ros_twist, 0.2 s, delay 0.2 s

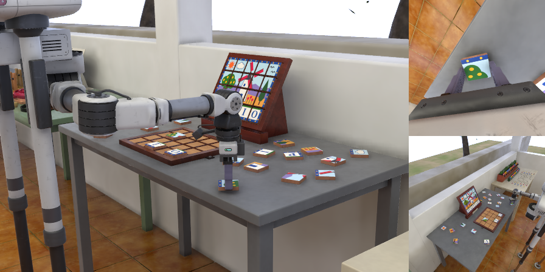R 543 -381 23, 0 0 -100, 62 79 0, 55. Base. Camera -317 -1448 512, 57 78 -25, 80 -60 -3

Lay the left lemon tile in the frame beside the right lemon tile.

twist: {linear: {x: 0.057, y: 0.193, z: 0.066}, angular: {x: -0.01, y: -0.01, z: -0.29}}
gripper: {position: 0.050}
cmd_vel: {linear: {x: 0.000, y: 0.000}, angular: {z: 0.00}}
